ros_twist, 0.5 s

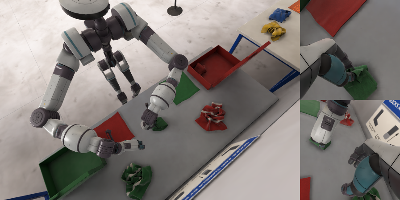R 739 -264 984, -1 0 -100, 51 86 0, 64, tips 21 16 153, 30 100 154, 6 101 154. L 668 -54 894, 12 51 -85, 19 83 53, 0, tips 22 -48 153, 29 -68 155, 6 -63 154. Base. Camera 948 -192 1988, -38 20 -90, 59 80 -7

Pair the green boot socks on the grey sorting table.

right_twist: {linear: {x: 0.000, y: 0.000, z: 0.000}, angular: {x: 0.00, y: 0.00, z: 0.00}}
right_gripper: {position: 0.065}
right_thumb: {thumb_x: 0.000, thumb_y: 0.000, thumb_z: 0.000}
right_index: {index_x: 0.000, index_y: 0.000, index_z: 0.000}
right_middle: {middle_x: 0.000, middle_y: 0.000, middle_z: 0.000}
left_twist: {linear: {x: 0.003, y: -0.022, z: -0.035}, angular: {x: 0.10, y: -0.02, z: -0.04}}
left_gripper: {position: 0.000}
left_thumb: {thumb_x: 0.000, thumb_y: 0.000, thumb_z: 0.000}
left_index: {index_x: 0.000, index_y: 0.000, index_z: 0.000}
left_middle: {middle_x: 0.000, middle_y: 0.000, middle_z: 0.000}
cmd_vel: {linear: {x: 0.000, y: 0.000}, angular: {z: 0.000}}
